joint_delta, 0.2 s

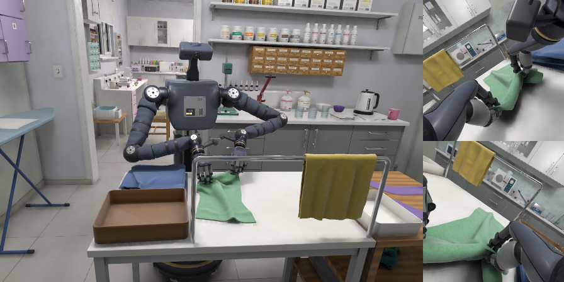R joints 36 24 -75 121 -13 -88 81, 463 -2 51, 34 13 -93, 94 -4 34, 6, tips 16 32 125, 22 52 126, 4 53 126, -13 48 123, -28 49 110. L joints 34 65 -75 139 -6 -51 80, 408 138 59, 28 -24 -93, -90 28 -34, 1, tips 17 -38 125, 23 -53 127, 4 -54 125, -12 -46 120, -28 -49 109. Torso joints 681. Base. Camera 1549 -330 614, -91 28 -31, 28 96 4

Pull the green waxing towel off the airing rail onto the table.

R536507465500518492534494t501523492i498487495m500493497r500498499 L501500500500502500499499t502468485i496520491m501508496r501501499l500500500 B500500500
